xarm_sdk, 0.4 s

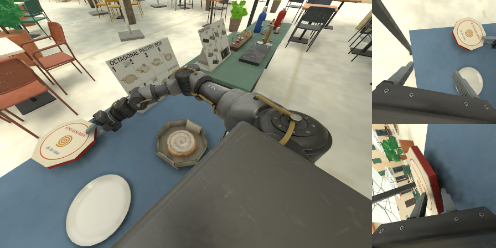R 652 42 848, 32 83 -46, -17 -43 -89, 35. L 419 420 1085, 49 -9 -87, -17 -99 1, 97. Base. Camera 105 -51 1336, 45 -43 -78, -68 -73 0
right.set_servo_cartesian([652.4, 41.9, 847.7, -117.5, 0.1, -21.0])
right.set_gripper_position(270)
left.set_servo_cartesian([419.5, 420.2, 1085.2, 179.7, -29.8, -9.5])
left.set_gripper_position(747)
base.move(0.0, 0.0, 0.0)

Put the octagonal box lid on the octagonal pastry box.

right.set_servo_cartesian([652.4, 42.6, 862.6, -103.7, 0.1, -21.2])
right.set_gripper_position(156)
left.set_servo_cartesian([419.5, 419.6, 1085.3, 179.7, -29.8, -9.5])
base.move(-0.2, 0.0, 0.0)
